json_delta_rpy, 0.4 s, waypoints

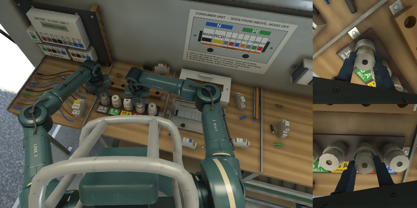R 524 -30 77, 0 -1 -100, -14 -99 1, 34. L 599 146 73, 0 0 -100, 31 -95 0, 34. Base. Camera -1 -48 943, 50 -6 -86, -14 -99 -1

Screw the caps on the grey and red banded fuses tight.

{"right": {"position": {"x": -0.5, "y": -0.2, "z": -0.2}, "rotation": {"roll": 0.6, "pitch": 0.2, "yaw": -52.4}, "grip": 0.00}, "left": {"position": {"x": 1.3, "y": 0.2, "z": -0.1}, "rotation": {"roll": 0.0, "pitch": -0.6, "yaw": -50.1}, "grip": 0.00}, "base": {"forward": 0.0, "left": -0.1, "turn_left": 0.0}}
